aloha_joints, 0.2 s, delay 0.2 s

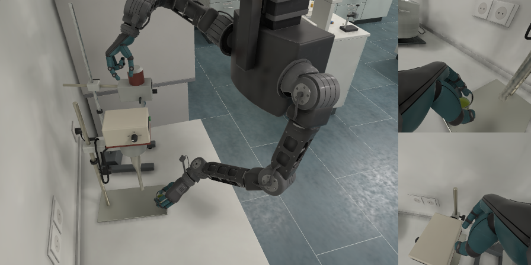R joints 135 72 -115 129 -91 70 -90, 459 -214 605, -1 46 -89, 92 -35 -19, 18, tips 15 24 124, 15 69 125, 7 44 74, -10 40 66. L joints 11 5 -71 70 128 59 -21, 438 -75 78, 54 -53 -65, -70 -71 -1, 32, tips 16 -22 124, 21 -66 125, 4 -72 125, -13 -68 122. Torso joints 689. Base. Camera 669 747 1138, -35 -68 -64, -88 47 -1
[0.199, 0.088, -1.236, 1.217, 2.235, 1.038, -0.365, 0.33, 0.016, -0.022, 0.124, 0.021, -0.066, 0.125, 0.004, -0.072, 0.125, -0.013, -0.068, 0.122, 2.357, 1.262, -2.003, 2.255, -1.582, 1.217, -1.578, 0.18, 0.015, 0.024, 0.124, 0.015, 0.069, 0.125, 0.007, 0.044, 0.074, -0.010, 0.040, 0.066, 0.689, 0.000, 0.000, 0.000]

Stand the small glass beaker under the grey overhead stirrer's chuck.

[0.110, 0.039, -1.174, 1.257, 2.175, 1.271, -0.306, 0.17, 0.016, -0.036, 0.122, 0.020, -0.060, 0.124, 0.004, -0.066, 0.124, -0.012, -0.065, 0.121, 2.357, 1.262, -2.003, 2.255, -1.582, 1.217, -1.578, 0.18, 0.015, 0.023, 0.124, 0.015, 0.070, 0.125, 0.007, 0.044, 0.074, -0.010, 0.040, 0.065, 0.689, 0.000, 0.000, 0.000]
